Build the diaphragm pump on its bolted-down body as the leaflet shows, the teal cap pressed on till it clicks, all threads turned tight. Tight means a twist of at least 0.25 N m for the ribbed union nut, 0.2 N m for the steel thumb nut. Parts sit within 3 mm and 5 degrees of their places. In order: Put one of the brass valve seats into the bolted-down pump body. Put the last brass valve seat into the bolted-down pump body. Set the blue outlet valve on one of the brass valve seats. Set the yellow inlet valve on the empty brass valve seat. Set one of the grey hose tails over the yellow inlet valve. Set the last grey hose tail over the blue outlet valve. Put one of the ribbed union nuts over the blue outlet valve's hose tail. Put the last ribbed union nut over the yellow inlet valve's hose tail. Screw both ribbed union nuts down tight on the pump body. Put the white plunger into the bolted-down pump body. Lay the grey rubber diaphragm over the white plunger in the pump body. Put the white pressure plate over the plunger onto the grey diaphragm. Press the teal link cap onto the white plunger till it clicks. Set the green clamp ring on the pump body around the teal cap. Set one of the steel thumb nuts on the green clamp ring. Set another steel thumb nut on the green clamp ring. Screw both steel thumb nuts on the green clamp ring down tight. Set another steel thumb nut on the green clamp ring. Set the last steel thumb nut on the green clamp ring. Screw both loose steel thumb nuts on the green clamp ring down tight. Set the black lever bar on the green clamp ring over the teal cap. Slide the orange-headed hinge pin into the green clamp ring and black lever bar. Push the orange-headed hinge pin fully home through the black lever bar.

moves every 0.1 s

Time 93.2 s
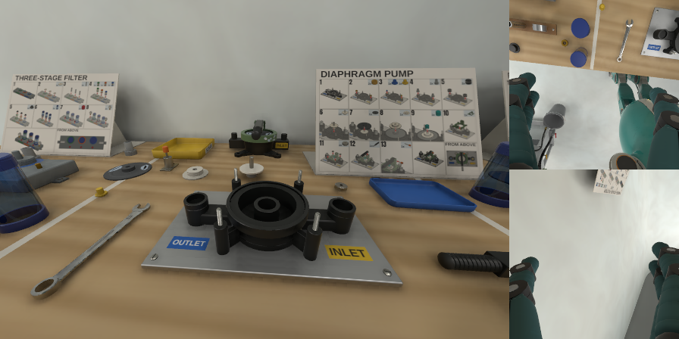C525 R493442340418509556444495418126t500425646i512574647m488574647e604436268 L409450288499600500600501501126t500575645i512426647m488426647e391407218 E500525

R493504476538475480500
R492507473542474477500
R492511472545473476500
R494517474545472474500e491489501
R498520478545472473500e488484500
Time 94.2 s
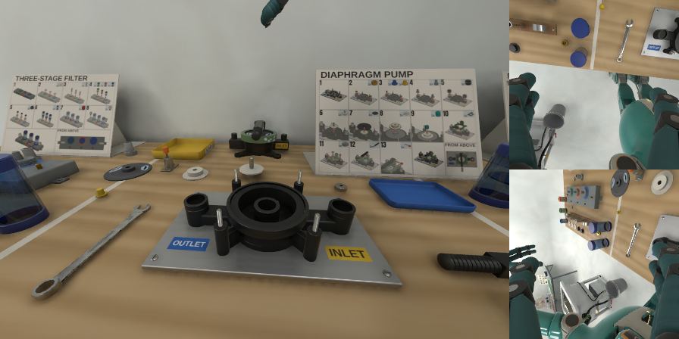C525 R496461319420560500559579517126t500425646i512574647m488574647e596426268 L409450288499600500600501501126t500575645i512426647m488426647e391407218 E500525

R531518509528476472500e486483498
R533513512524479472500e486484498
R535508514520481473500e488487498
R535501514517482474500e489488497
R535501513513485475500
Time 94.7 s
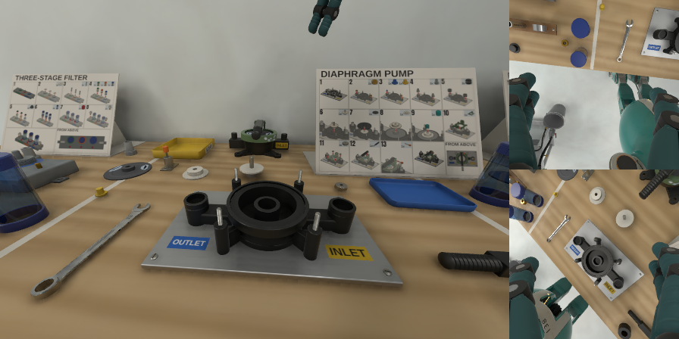C525 R516468326459591508568525569126t500425646i512574647m488574647e590418267 L409450288499600500600501501126t500575645i512426647m488426647e391407218 E500525

R533496513511487478500
R530494512509489480500
R527493510507491482500
R523492508505493484500
R519492506504495487500
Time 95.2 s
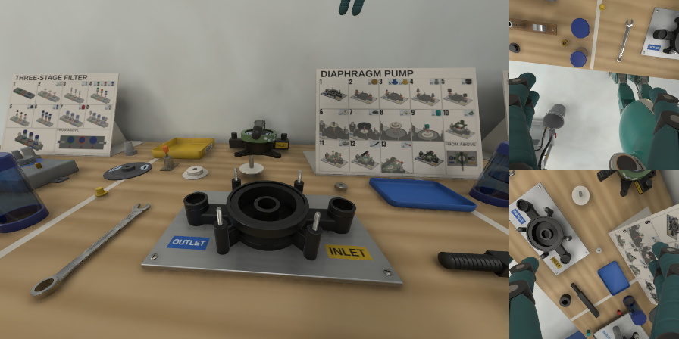C525 R533465333490598518555490583126t500425646i512574647m488574647e586414266 L409450288499600500600501501126t500575645i512426647m488426647e391407218 E500525

R515494504503496490500
R511495503502497493500
R507497502501499495500
hold
hold
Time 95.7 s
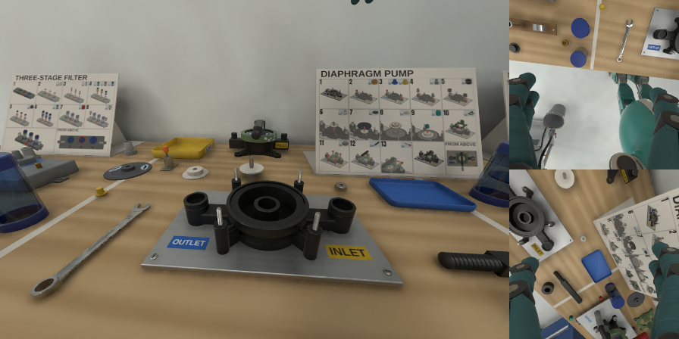C525 R539463334501598521550481585126t500425646i512574647m488574647e585413265 L409450288499600500600501501126t500575645i512426647m488426647e391407218 E500525

hold
hold
L498499500
L495499499501500499500
L491498499502500498500e495502494
L488497499503500498500e494502492
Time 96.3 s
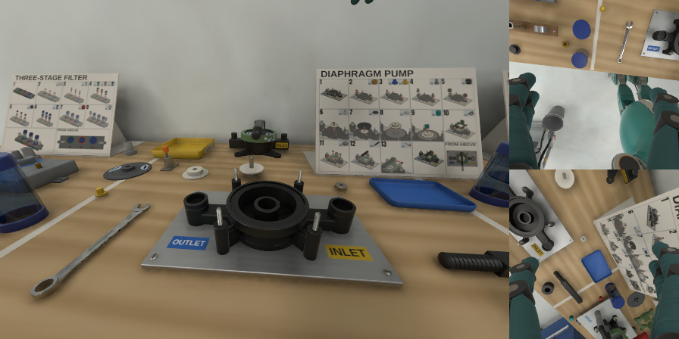C525 R538463334501598521550481585126t500425646i512574647m488574647e585413265 L406449288501600502600499501126t500575645i512426647m488426647e389408217 E500525

L486497499504500498500e492504491
L484498498504500497500e491506490
L482498498504500497500e489508490
L479498498504501497500e487510489
L478499497505501496500e486511489
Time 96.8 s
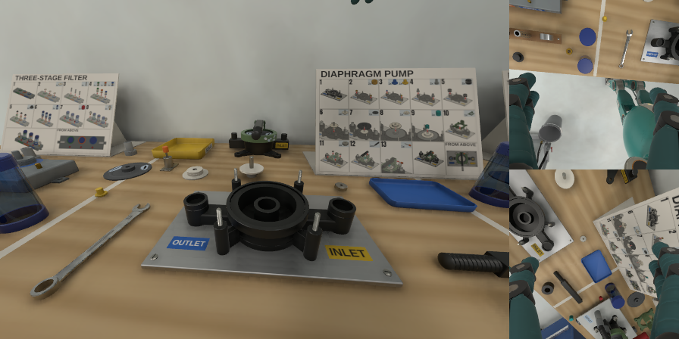C525 R539463334501598521550481585126t500425646i512574647m488574647e585413265 L396448287507599510600493500126t500575645i512426647m488426647e383412211 E500525

L478502498505502495500e486513489
L477504499505503495500e485515490
L477506500506503495500e484517491
L478509501506504495500e484518493
L481512503505505495500e484520496
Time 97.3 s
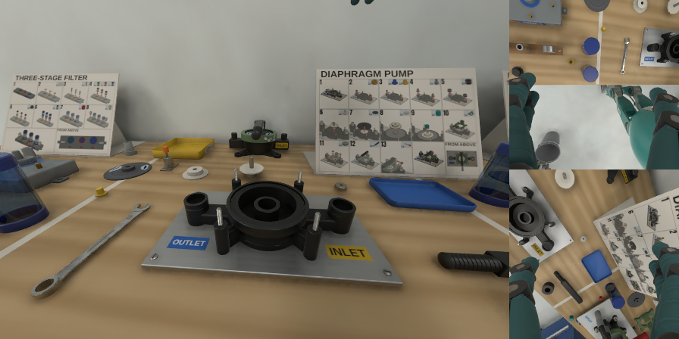C525 R539463334501598521550481585126t500425646i512574647m488574647e585413265 L384451287518596520598483492126t500575645i512426647m488426647e375421206 E500525

L483514505505506494500e484522499
L486516508505507494500e485523502
L490518511505508495500e486524506
L495519514505510496500e487525510
L500521516505511496500e489523513
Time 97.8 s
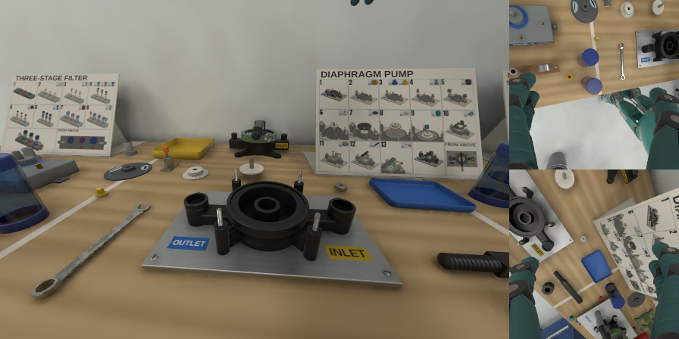C525 R538463334501598521550481585126t500425646i512574647m488574647e585413265 L379461293532591525593474474126t500575645i512426647m488426647e367434208 E500525

L505521519505512496500
L510519522505513497500
L514519524505515499500e496518525
L519516525505516500500e500511526
L525513527506517501500e502509528
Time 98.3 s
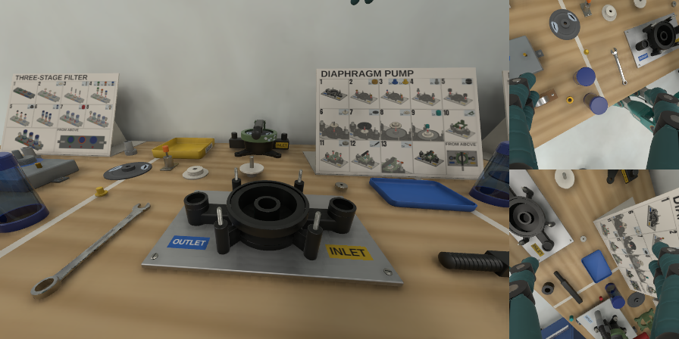C525 R538463334501598521550481585126t500425646i512574647m488574647e585413265 L385470304541588523583474451126t500575645i512426647m488426647e364444220 E500525

L529511526505517502500e504507530
Re501501501 L530508524505517503500e508503529
L531507524505517505500e510497530
L532506523505517506500e512495530
L531496521507517507500e513490524
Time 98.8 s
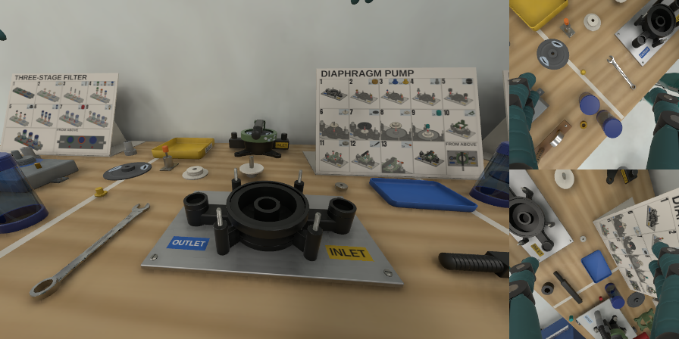C525 R538462334501598521550481585126t500425646i512574647m488574647e585413265 L403474319541590517561487422126t500575645i512426647m488426647e368445237 E500525

L530499517505516508500e515490525
L528498516505516509500e516488523
L525495515506516510500e517484520
L522494513505515510500e517483516
L519492511505514510500e518481515
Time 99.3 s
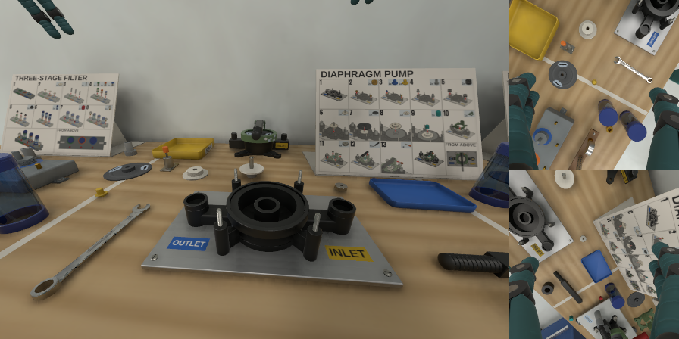C525 R538463334501598521550481585126t500425646i512574647m488574647e585413265 L417472327529595515535504407126t500575645i512426647m488426647e377437249 E500525

L516492509504513511500e518481512
L513490508505512512500e516482508
L510491507504510511500e515484507
L507491506503509510500e515484506
L505490506503508510500e514484503
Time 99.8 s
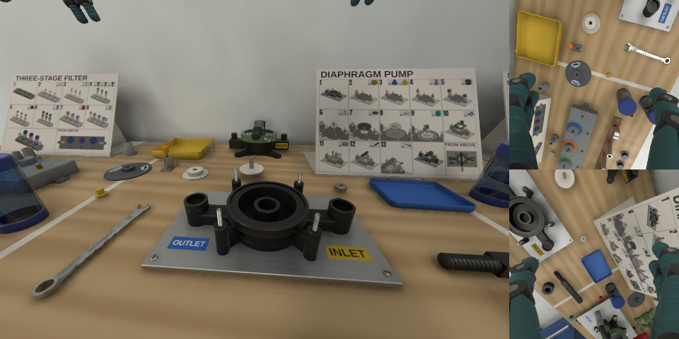C525 R539463334501598521550481585126t500425646i512574647m488574647e585414265 L422467332512598518513516402126t500575645i512426647m488426647e386428254 E500525

L504490504503507508500e512486503
L503492503502506507500e510488501
L502493503502505506500
L502493502502503505500
L500495501501502504500
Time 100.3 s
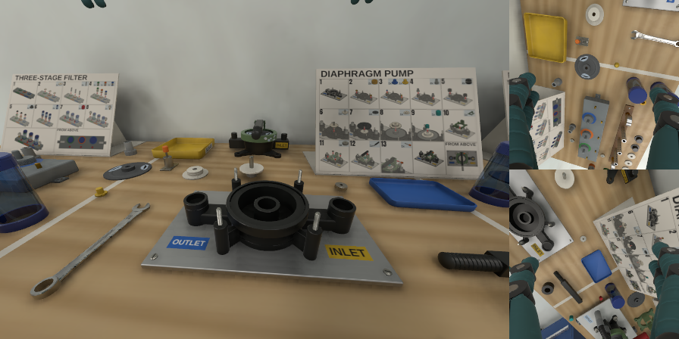C525 R538463334501598521550481585126t500425646i512574647m488574647e585413265 L423463333502598521502520402126t500575645i512426647m488426647e391422255 E500525

hold
L500499501
hold
hold
hold
R515500500500498500500 L485500493500497499500e490499489
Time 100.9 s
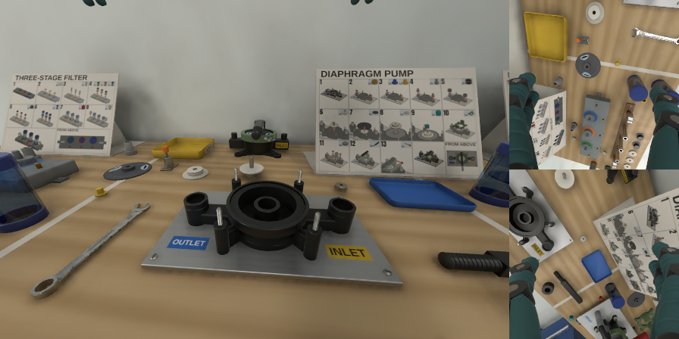C525 R539463334501598521550481585126t500425646i512574647m488574647e585413265 L423462334501598520501520402126t500575645i512426647m488426647e392421256 E500525

R531500500500496499500 L468500485500494499500e480501479
R543499500500495499500 L456500479500492498500e473507473
R549498500500495499500 L451500477500491498500e473508470
R554501500500495498500 L448501477500490498500
R555500501500495498500 L450499478500490498500
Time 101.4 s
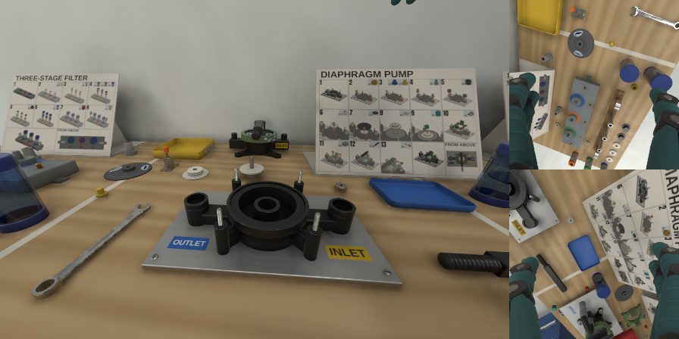C525 R562463334501598521542480589126t500425646i512574647m488574647e599417259 L400463323502598521517521404126t500575645i512426647m488426647e379425241 E500525

R555500500499495499500 L458500481499492499500
R554500500500494499500 L468500485499494499500
R555500501500494498500e518507488 L482500492500496500500
R554500500500495498500e514506490
R551499500500495498500e513506492 L500500500
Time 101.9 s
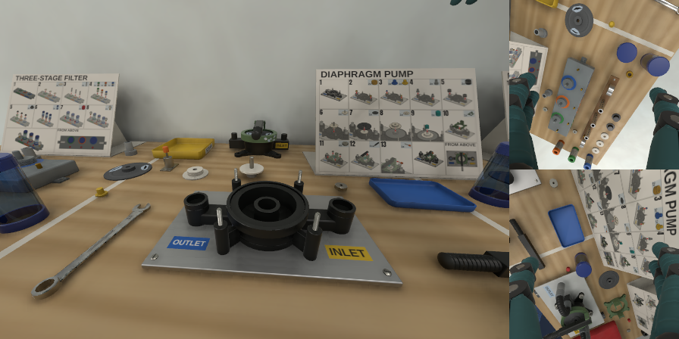C525 R592463335501598521532480593126t500425646i512574647m488574647e611422253 L386463316501598521526520406126t500575645i512426647m488426647e373428234 E500525

R549500500500495498500
R541499500500496499500
R531501500500497499500
R516500501
hold
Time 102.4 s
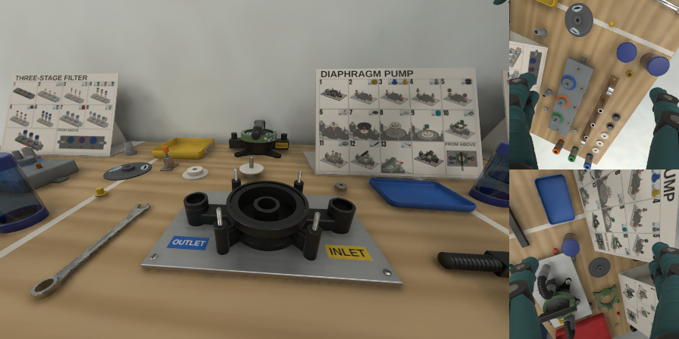C525 R611463335501598521525479595126t500425646i512574647m488574647e614425251 L386462316501598521526520406126t500575645i512426647m488426647e373428234 E500525

R500500500
hold
R501500500500504500500
R506501500501521504500
R512501500503540508500
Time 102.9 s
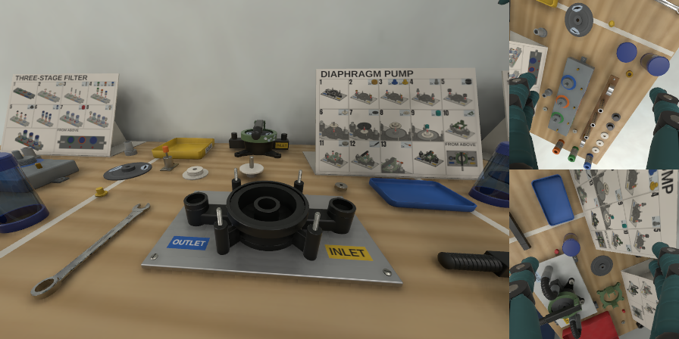C525 R612463335502598521538480590126t500425646i512574647m488574647e615425251 L386462316501598521526520406126t500575645i512426647m488426647e373428234 E500525

R515502499505549511500e506498492
R514502499506550512500e505499491
R514501499506550512500e505499492
R514503500505550512500e504500494
R515500500506550513500
